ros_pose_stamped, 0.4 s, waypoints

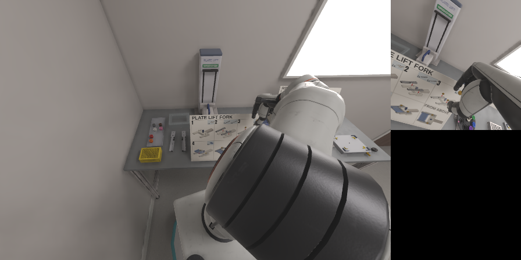R 377 -313 290, 4 4 -100, 91 -42 2, 21, tips 21 37 177, 22 96 178, 9 62 105, -14 57 94, -30 55 84. Base. Camera 14 132 767, 62 -20 -76, -31 -95 0
pose: {position: {x: 0.3767, y: -0.3130, z: 0.2902}, orientation: {x: -0.841, y: -0.541, z: -0.025, w: 0.006}}
gripper: {position: 0.0208}
thumb: {thumb_x: 0.0215, thumb_y: 0.0368, thumb_z: 0.1767}
index: {index_x: 0.0217, index_y: 0.0962, index_z: 0.1778}
middle: {middle_x: 0.0091, middle_y: 0.0615, middle_z: 0.1053}
ring: {ring_x: -0.0142, ring_y: 0.0572, ring_z: 0.0938}
little: {little_x: -0.0304, little_y: 0.0555, little_z: 0.0844}
base: {forward: 0.0000, left: 0.0000, turn_left: 0.000}

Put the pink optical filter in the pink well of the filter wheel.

pose: {position: {x: 0.4404, y: -0.1796, z: 0.3166}, orientation: {x: -0.727, y: -0.686, z: -0.017, w: 0.021}}
gripper: {position: 0.0205}
thumb: {thumb_x: 0.0215, thumb_y: 0.0364, thumb_z: 0.1767}
index: {index_x: 0.0214, index_y: 0.0955, index_z: 0.1777}
middle: {middle_x: 0.0090, middle_y: 0.0617, middle_z: 0.1056}
ring: {ring_x: -0.0143, ring_y: 0.0572, ring_z: 0.0940}
little: {little_x: -0.0302, little_y: 0.0557, little_z: 0.0838}
base: {forward: 0.0001, left: 0.0001, turn_left: 0.000}
